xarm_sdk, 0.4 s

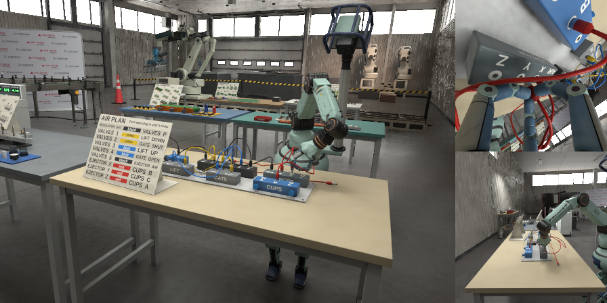R 502 83 89, -4 -66 -75, 3 -75 66, 9, tips 0 -9 130, 13 6 133, -13 4 133. Base. Camera 1881 385 510, -88 -40 -25, -42 91 3
arm.set_servo_cartesian([502.4, 83.2, 88.7, 138.7, 3.1, -0.2])
arm.set_gripper_position(54)
arm.move_thumb(0.0, -9.4, 129.8)
arm.move_index(12.7, 6.4, 133.1)
arm.move_middle(-13.2, 4.2, 133.4)
base.move(0.0, 0.0, 0.0)

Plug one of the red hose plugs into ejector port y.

arm.set_servo_cartesian([504.1, 91.0, 88.4, 138.7, 3.2, -0.2])
arm.set_gripper_position(0)
arm.move_thumb(0.0, -8.8, 129.1)
arm.move_index(4.1, 2.1, 127.4)
arm.move_middle(-3.9, 2.1, 127.6)
base.move(0.0, -0.2, 0.0)
